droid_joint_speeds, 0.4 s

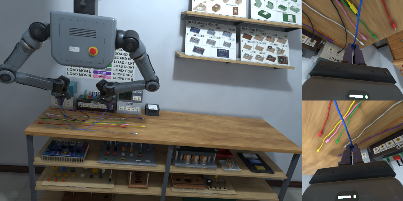R joints 24 35 -91 115 35 -96 89, 301 -131 924, 33 -26 -91, 60 80 -1, 10. L joints 1 44 -67 120 57 -82 49, 310 235 926, 35 23 -91, -55 84 0, 10. Torso joints 606. Base. Camera -1291 -240 1549, 94 -12 -32, -9 -99 11

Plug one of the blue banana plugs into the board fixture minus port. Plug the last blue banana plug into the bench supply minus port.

[-0.23, -0.33, 0.50, -0.38, -0.25, 0.35, -0.71, 1.00, -0.72, -0.67, 1.47, -0.20, -1.33, 0.44, -0.54, 1.00, -0.004, 0.000, 0.000, 0.000]
